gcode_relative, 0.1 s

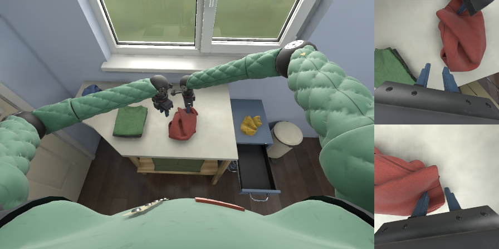R 785 -3 798, -5 0 -100, 98 18 -5, 40. L 668 126 910, 1 0 -100, -67 -74 0, 31. Base. Head 0 57. Camera 137 2 1633, 53 0 -85, 0 -100 0

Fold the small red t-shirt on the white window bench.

T1 G91 G1 X-0.4 Y-0.2 Z-0.6 A0.0 B0.0 C0.0 S33.6
